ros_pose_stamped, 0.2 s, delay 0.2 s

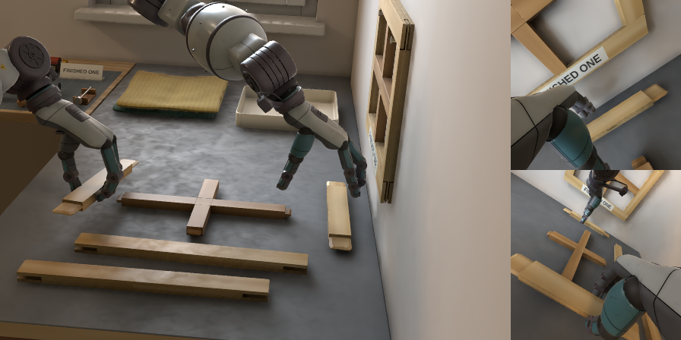R 419 -131 824, 0 -2 -100, 100 -8 0, 34, tips 22 30 153, 29 84 154, 6 85 154. L 832 24 812, 0 1 -100, -99 -10 0, 119, tips 21 14 152, 30 -130 154, 6 -131 155. Camera 913 -1306 1393, -14 91 -39, 98 18 5
right_pose: {position: {x: 0.4189, y: -0.1312, z: 0.8239}, orientation: {x: 0.734, y: 0.679, z: -0.006, w: 0.008}}
right_gripper: {position: 0.0342}
right_thumb: {thumb_x: 0.0219, thumb_y: 0.0302, thumb_z: 0.1529}
right_index: {index_x: 0.0295, index_y: 0.0844, index_z: 0.1543}
right_middle: {middle_x: 0.0057, middle_y: 0.0851, middle_z: 0.1539}
left_pose: {position: {x: 0.8325, y: 0.0242, z: 0.8123}, orientation: {x: -0.742, y: 0.670, z: 0.005, w: 0.002}}
left_gripper: {position: 0.1190}
left_thumb: {thumb_x: 0.0213, thumb_y: 0.0138, thumb_z: 0.1518}
left_index: {index_x: 0.0299, index_y: -0.1297, index_z: 0.1536}
left_middle: {middle_x: 0.0055, middle_y: -0.1305, middle_z: 0.1547}

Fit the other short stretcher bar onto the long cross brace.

right_pose: {position: {x: 0.4170, y: -0.0987, z: 0.7836}, orientation: {x: 0.678, y: 0.735, z: -0.002, w: 0.002}}
right_gripper: {position: 0.0195}
right_thumb: {thumb_x: 0.0238, thumb_y: 0.0551, thumb_z: 0.1458}
right_index: {index_x: 0.0292, index_y: 0.0677, index_z: 0.1497}
right_middle: {middle_x: 0.0060, middle_y: 0.0765, middle_z: 0.1518}
left_pose: {position: {x: 0.8322, y: 0.0236, z: 0.8112}, orientation: {x: -0.742, y: 0.671, z: 0.005, w: 0.001}}
left_thumb: {thumb_x: 0.0210, thumb_y: 0.0132, thumb_z: 0.1524}
left_index: {index_x: 0.0298, index_y: -0.1295, index_z: 0.1539}
left_middle: {middle_x: 0.0056, middle_y: -0.1308, middle_z: 0.1546}
